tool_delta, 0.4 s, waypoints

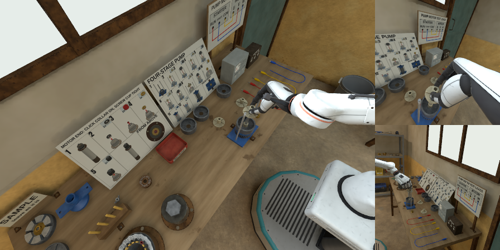R 235 587 445, -36 91 18, 29 -7 95, 6, tips 23 46 176, 22 83 178, 9 64 89, -14 61 80, -31 59 73. Base. Camera 802, -7 84 53, 100 8 0

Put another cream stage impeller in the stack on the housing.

R484498538500500500494t499519494i504481494m500500500r499500500l501500500 B500500500
